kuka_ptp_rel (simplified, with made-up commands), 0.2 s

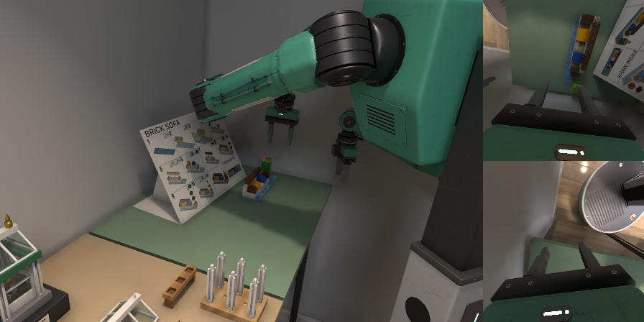R joints 15 18 -38 111 24 -111 -25, 444 -119 83, -1 -1 -100, -94 35 1, 60. L joints 61 24 -75 91 64 -93 20, 586 67 175, 0 0 -100, 69 72 0, 60. Torso joints 791. Base. Camera -521 694 608, 85 -37 -38, -37 -93 7

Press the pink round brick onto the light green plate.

END
